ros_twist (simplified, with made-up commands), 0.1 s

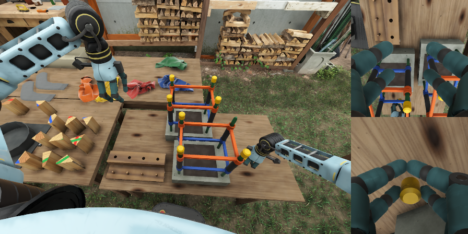R 454 -320 76, 0 0 -100, -94 33 -1, 0, tips 19 -10 128, 19 4 127, -19 19 131, -19 -17 131. L 434 289 466, 0 0 -100, 99 15 0, 36, tips 19 26 131, 19 -26 131, -19 -26 131, -19 26 131. Base. Camera 127 15 798, 59 12 -80, 20 -98 0

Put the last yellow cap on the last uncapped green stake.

right_twist: {linear: {x: 0.007, y: 0.072, z: 0.221}, angular: {x: -0.01, y: -0.03, z: 0.29}}
right_gripper: {position: 0.009}
right_thumb: {thumb_x: 0.000, thumb_y: -0.012, thumb_z: 0.001}
right_index: {index_x: 0.000, index_y: 0.022, index_z: 0.006}
right_middle: {middle_x: 0.000, middle_y: 0.020, middle_z: 0.005}
right_ring: {ring_x: 0.000, ring_y: -0.016, ring_z: 0.006}
left_twist: {linear: {x: 0.000, y: 0.000, z: 0.000}, angular: {x: 0.00, y: 0.00, z: 0.00}}
left_gripper: {position: 0.036}
left_thumb: {thumb_x: 0.000, thumb_y: 0.000, thumb_z: 0.000}
left_index: {index_x: 0.000, index_y: 0.000, index_z: 0.000}
left_middle: {middle_x: 0.000, middle_y: 0.000, middle_z: 0.000}
left_ring: {ring_x: 0.000, ring_y: 0.000, ring_z: 0.000}
cmd_vel: {linear: {x: 0.000, y: 0.000}, angular: {z: 0.00}}
